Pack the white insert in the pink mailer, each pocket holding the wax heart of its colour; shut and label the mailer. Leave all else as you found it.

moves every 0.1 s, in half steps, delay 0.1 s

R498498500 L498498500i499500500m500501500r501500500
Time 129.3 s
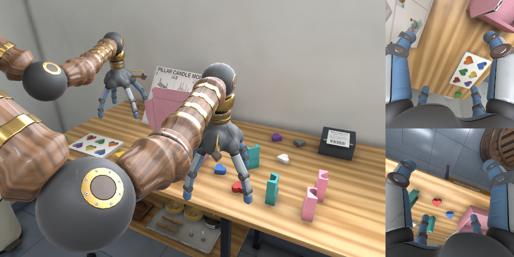C528 R514621404500600500438500578196t500390679i609500679m500609679r391500679e467555310 L419618529500600500562500422196t500610679i610500679m500390679r390500679e397554427

R498496500t500506500i494500500m500494500r506500500 Lt500494500i494500500m500506500r506500500
R496494500t500512500i489500500m500489500r511500500 L498496500t500488500i488500500m500512500r512500500
Rt500511500i489500500m500489500r511500500 L496496500t500489500i489500500m500512500r512500500
Rt500508500i489500500m500489500r511500500 Lt500492500i489500500m500511500r511500500
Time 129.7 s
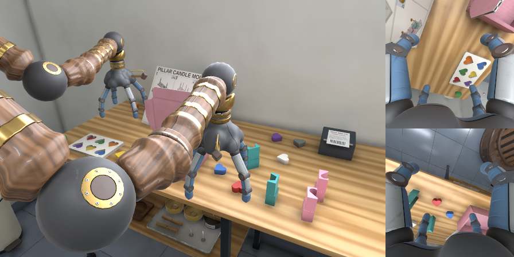C528 R514620404500600500438500578176t500402679i598500679m500598679r402500679e467555310 L419618529500600500562500422175t500598679i597500679m500403679r403500679e397553427

Rt500505500i489500500m500489500r511500500 Lt500494500i489500500m500511500r511500500
Rt500505500i489500500m500489500r511500500 Lt500495500i489500500m500511500r511500500
Rt500506500i489500500m500489500r511500500 Lt500494500i489500500m500511500r511500500
Rt500507500i489500500m500489500r511500500 Lt500493500i489500500m500511500r511500500
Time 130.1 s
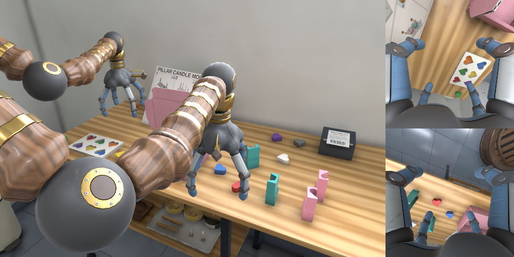C528 R514620404500600500438500578154t500410679i584500679m500584679r416500679e467555310 L419618529500600500562500422154t500590679i584500679m500417679r417500679e397553427

Rt500508500i489500500m500489500r511500500 Lt500492500i489500500m500511500r511500500
R496494500t500508500i489500500m500489500r511500500 L494498500t500491500i489500500m500511500r511500500
Rt500509500i489500500m500489500r511500500 Lt500491500i488500500m500512500r512500500
R496496500t500509500i489500500m500489500r511500500 Lt500491500i488500500m500512500r512500500
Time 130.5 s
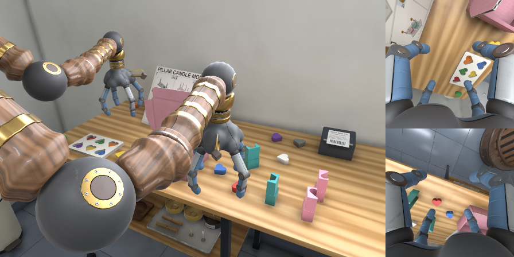C528 R514620404500600500438500578133t500419679i572500679m500572679r428500679e467555310 L418618529500600500562500422132t500580679i571500679m500429679r429500679e397554427

Rt500509500i488500500m500488500r512500500 Lt500491500i488500500m500512500r512500500
Rt500509500i488500500m500488500r512500500 Lt500491500i488500500m500512500r512500500
Rt500510500i488500500m500488500r512500500 Lt500489500i488500500m500512500r512500500
Rt500512500i487500500m500487500r513500500 Lt500488500i488500500m500512500r512500500
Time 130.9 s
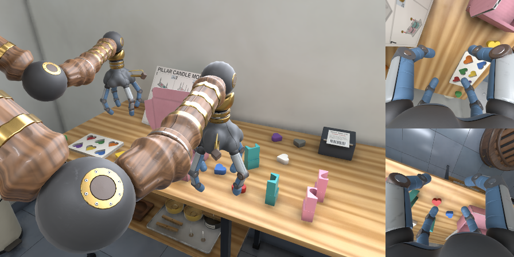C528 R513620404500600500438500578107t500431679i558500679m500558679r442500679e467555310 L418618529500600500562500422105t500568679i557500679m500443679r443500679e397554427

Rt500512500i487500500m500487500r513500500 Lt500488500i488500500m500512500r512500500
Rt500513500i487500500m500487500r513500500 Lt500487500i494500500m500506500r506500500
Rt500513499i488500499m500488499r512500499 L498498502t500487500i495500500m500505500r505500500
Rt500513499i494500499m500494499r506500499 L496496504t500498499i496500499m500504499r504500499
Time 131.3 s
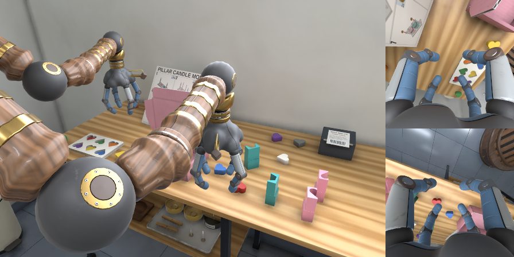C528 R513620404500600500438500578075t500448679i542500679m500542679r458500679e467555310 L418618529500600500562500422078t500551679i547500679m500454679r454500679e397554428

Rt500513500i496500500m500496500r504500500 L496494510502498500500t500493497i486500496m500513496r513500496
Rt500502500i498500500m500498500r502500500 L494492516502496500500t500495500i499500500m500501500r501500500e496504514
Rt500505498i487500496m500487496r513500496 L492490520502494498500t500493499i494500498m500506498r506500498e492508520
Rt500504500i499500500m500499500r501500500 L490488524504494498500t500502501i506500502m500494502r494500502e492510522
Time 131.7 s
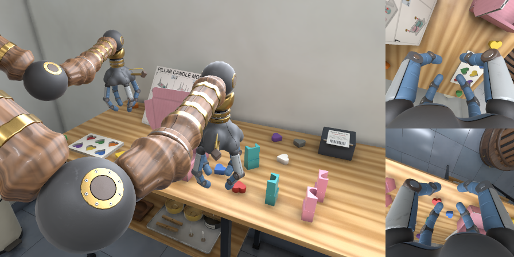C528 R514620404500600500438500578059t500457678i536500678m500536678r464500678e467555310 L418616533500600501564501423065t500545678i540500678m500460678r460500678e396554430

Rt500506499i494500498m500494498r506500498 L492486528504494500500t500500501e492508524
Rt500498501i505500502m500505502r495500502 L490484532506492500500e490510530
Rt500501500 L488482536506490498500e486512530
Rt500501501 L486482538506490498500e484514534
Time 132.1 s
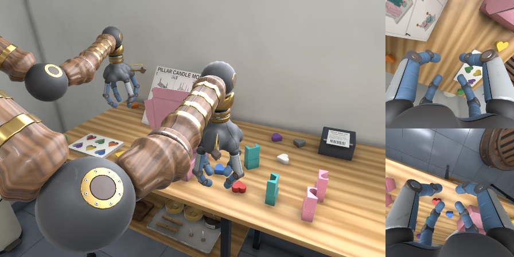C528 R514620404500600500438500578056t500460678i536500678m500536678r464500678e467555310 L416613540500600505569504428070t500545679i544500679m500456679r456500679e393557435

L484482540506490500500e482514536
L482482540506488500500e480516538
L480482540508488500500e476518538
L478484538508488500500e472520538
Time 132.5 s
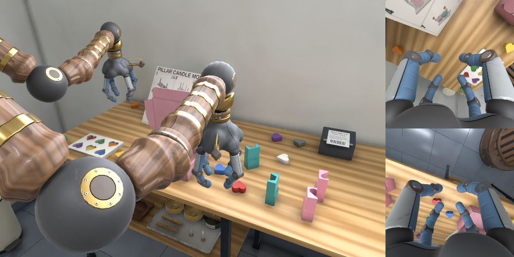C528 R513620404500600500438500578055t500462679i537500679m500537679r463500679e467555310 L412608549498599511575508435070t500545679i544500679m500456679r456500679e388561443

L478484536506488500500e470518540
L476488534506488502500e468520542
L474494532506486502500e464522540
L472498526504486502500e462522538
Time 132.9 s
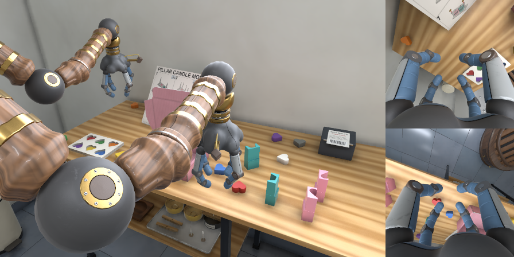C528 R513620404500600500438500578055t500462679i537500679m500537679r463500679e467555310 L408606556495599514581512442070t500545679i544500679m500456679r456500679e381566450

L470502522504486502500e458522536
L474506516504488502500e456522534
L490510506502490502500e458520528
L520510492502492496500e466516522
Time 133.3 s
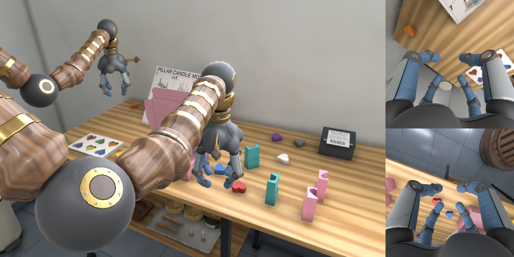C528 R513620404500600500438500578055t500462679i537500679m500537679r463500679e467555310 L404608559492598516586515451070t500545679i544500679m500456679r456500679e371571457

L560508474502496490500e474512512
L600504455502502484500e484508504
L620502437500506478500e490506498
L623500425496510478500e492506498
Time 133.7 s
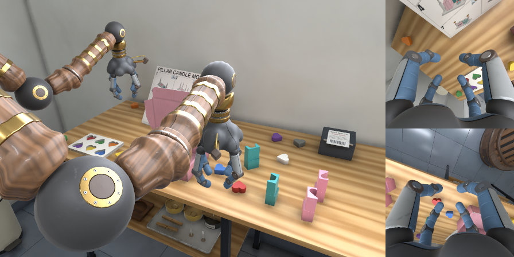C528 R513620404500600500438500578055t500462679i537500679m500537679r463500679e467555310 L424609551501599517587507451070t500545679i544500679m500456679r456500679e366573457

L611502421494514480500e490506502
L591504425494518482500e486506506
L560504440494526486500e480506514
L524502466496536494500e478504524
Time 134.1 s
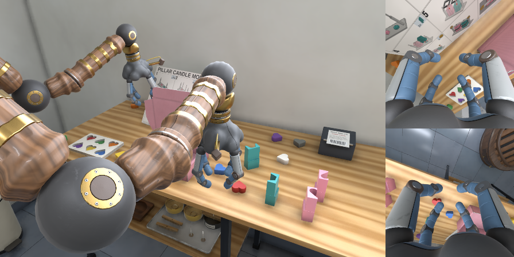C528 R514620404500600500438500578055t500462679i537500679m500537679r463500679e467555310 L445611534514598511577496437070t500545679i544500679m500456679r456500679e363575458

L492500496500542500500e478502530
L474498518502544502500e478500532
L462498526504544504500e478500534
L458498526504542506500e476500532
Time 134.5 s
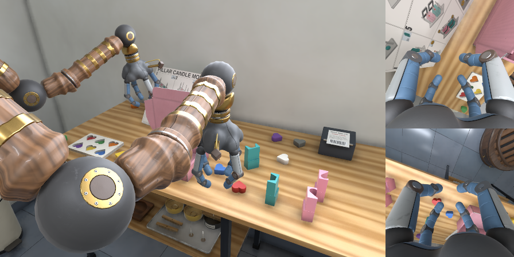C528 R513620404500600500438500578055t500462679i537500679m500537679r463500679e467555310 L439611537514599509553500415070t500545679i544500679m500456679r456500679e357576464

L458500524504542508500e478498532
L458502522504540508500e478498530
L458504520502540508500e478498526
L458506518502538508500e478498526
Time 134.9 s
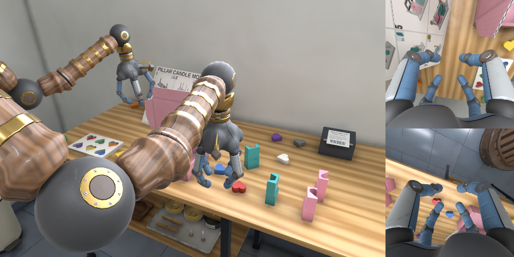C528 R513620404500600500438500578055t500462679i537500679m500537679r463500679e467555310 L430612541511599508524505403070t500545679i544500679m500456679r456500679e350577469

L458506516502538508500e478498524
L460506514500536508500e478498522
L462506512500534506500e480498520
L462508508498532506500e480498518
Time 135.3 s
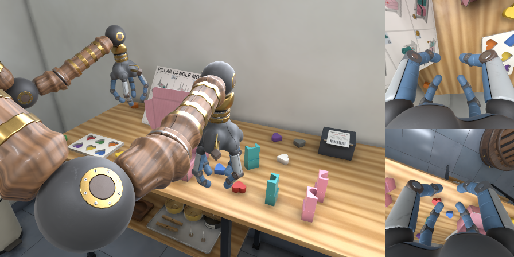C528 R513620404500600500438500578055t500462679i537500679m500537679r463500679e467555310 L423613544508600506500506400070t500545679i544500679m500456679r456500679e344577473

L462508506498532506500e480498518
L466508506498530506500e482498516
L468508506498528506500e484498514
L468506504498526506500e484498514
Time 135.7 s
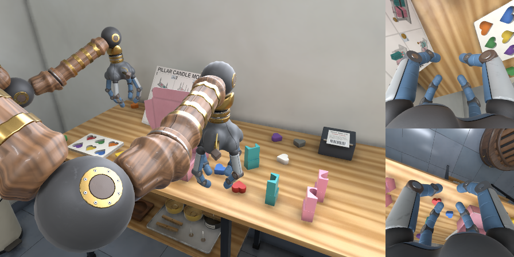C528 R513620404500600500438500578055t500462679i537500679m500537679r463500679e467555310 L416615545504600504476504403070t500545679i544500679m500456679r456500679e339578475

L470506502498522504500e484500512
L474506502498520504500e486500510
L476506502498520504500e488498510
L478504500498518502500e490498508
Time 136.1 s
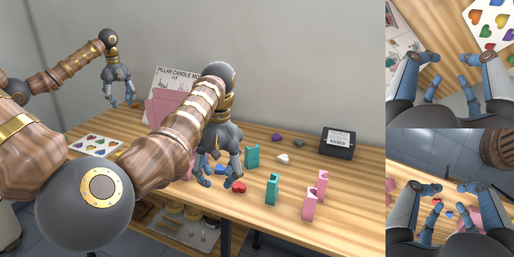C528 R513620404500600500438500578055t500462679i537500679m500537679r463500679e467555310 L410617545502600502460502408070t500545679i544500679m500456679r456500679e335578477

L482504500498514502500e492498508
L484504498498512502500e494498508
L486504500498510502500e496498508
L490502500e498496506
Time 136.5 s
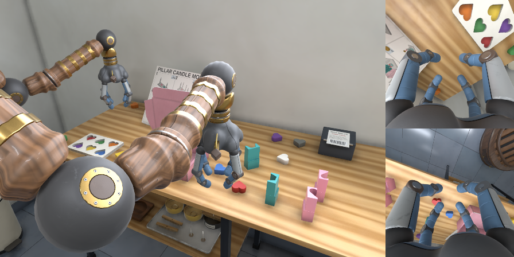C528 R513620404500600500438500578055t500462679i537500679m500537679r463500679e467555310 L407618545500600500451500413070t500545679i544500679m500456679r456500679e333579477

L492500498500504500500
hold
hold
hold
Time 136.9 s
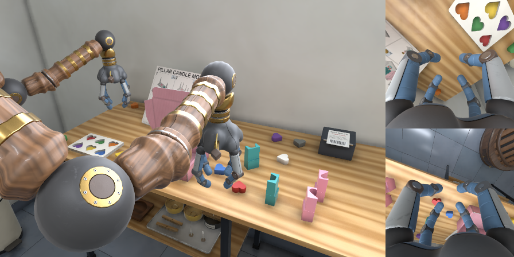C528 R513620404500600500438500578055t500462679i537500679m500537679r463500679e467555310 L406618545500600500450500414070t500545679i544500679m500456679r456500679e332579477

B501499501
B506494507
B513487516
B522478526
B530471534
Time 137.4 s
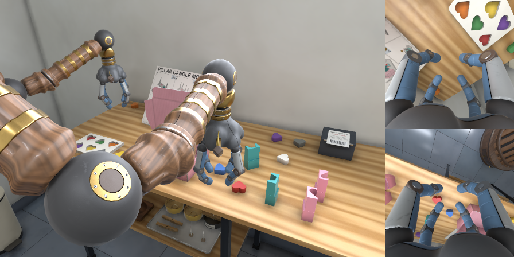C528 R516619409500600500435500576055t500462679i537500679m500537679r463500679e477555316 L405618547501600500453501412070t500545679i544500679m500456679r456500679e335578476

B537465542
B542461547
B545459551
B546458552
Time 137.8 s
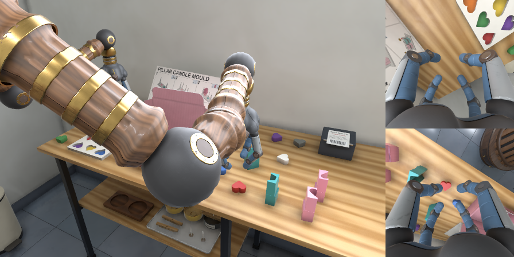C528 R534620432500600500426500567055t500462679i537500679m500537679r463500679e507555335 L405618553500600500465500406070t500545679i544500679m500456679r456500679e344579474

B545459552
B542461549
B538465544
B532469538
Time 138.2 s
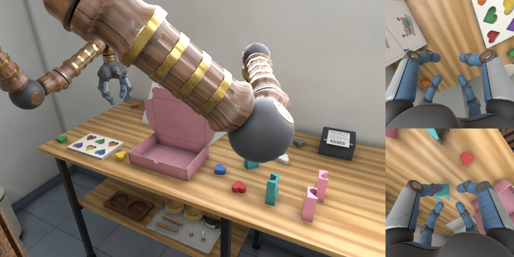C528 R548620460500600500416500555055t500462679i537500679m500537679r463500679e535555360 L402618561500600500479500402070t500545679i544500679m500456679r456500679e354579473

B525476530
B517483521
L494498498 B509491510
hold
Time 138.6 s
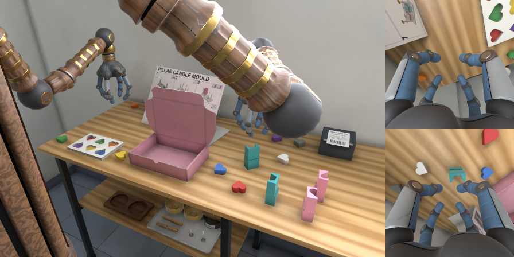C528 R553620477500600499412500548055t500462679i537500679m500537679r463500679e547555372 L399618565500600500488500401070t500545679i544500679m500456679r456500679e358579473

hold
hold
hold
R502502502
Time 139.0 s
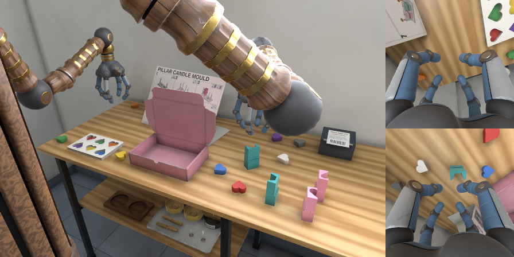C528 R553619476500600500412500548055t500462679i537500679m500537679r463500679e546555372 L399618564500600500487500401070t500545679i544500679m500456679r456500679e358579473

hold
hold
hold
hold
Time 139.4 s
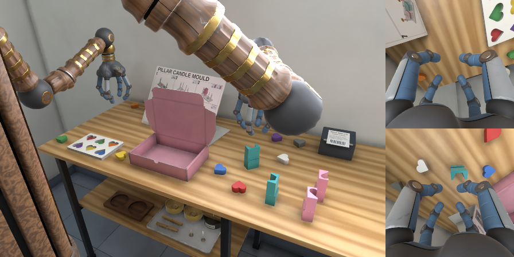C528 R553620476500600500412500548055t500462679i537500679m500537679r463500679e547555372 L399618565500600500487500401070t500545679i544500679m500456679r456500679e358579473

hold
hold
hold
hold
hold
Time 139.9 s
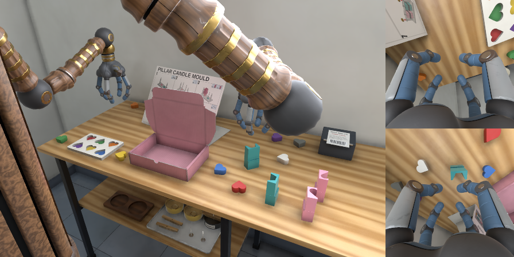C528 R553620476500600500412500548055t500462679i537500679m500537679r463500679e547555372 L399618565500600500487500401070t500545679i544500679m500456679r456500679e358579473

Re504504506 Le502504508
L498498498
Re504506508 Le502506510
hold
R498498498e504508508 Le502508510
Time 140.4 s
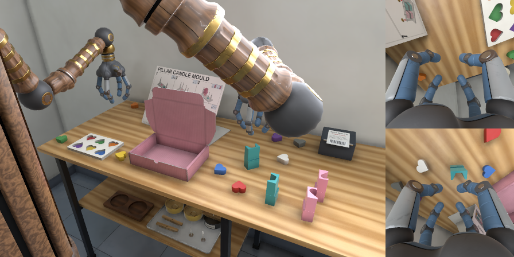C528 R553620476500600500412500548055t500462679i537500679m500537679r463500679e547557372 L399618565500600500487500401070t500545679i544500679m500456679r456500679e358580474

Re504508508
Re504510508 Le500510510
Re506506508 L500496500e490504516
Re506508508 Le474502522
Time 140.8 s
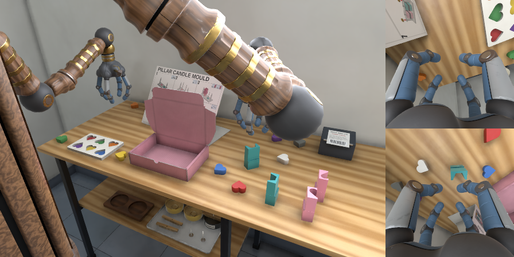C528 R553620476500600500412500548055t500462679i537500679m500537679r463500679e548559372 L399618565500600500487500401070t500545679i544500679m500456679r456500679e357583475

Re504510508 Le464500526
Re504510508 Le464500526
Re506510508 Le466498526
Re506510508 L498498498e468498526
